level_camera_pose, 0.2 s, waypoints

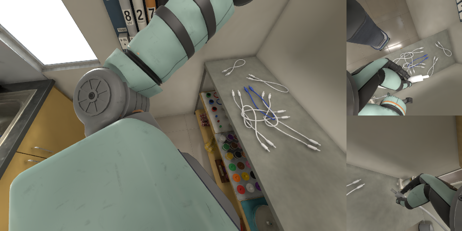R 593 264 136, -5 99 -9, 84 0 -54, 2, tips 13 29 104, 14 50 105, 6 38 53. L 425 77 261, 73 40 55, 41 -90 11, 0, tips 12 -32 105, 18 -48 106, 3 -42 105. Base. Head 54 57. Camera 1479, -2 85 53, 100 2 0
R648566284495599491584500446002t500500500i500500500m500500500 L606519315573540555541410511000t500500500i500500500m500500500 B500500500 E500500

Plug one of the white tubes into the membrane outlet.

R649566284495599491584500446001t502526488i503478489 L606519315573540555541410511001t503481492i498513495m501505497 B501503501
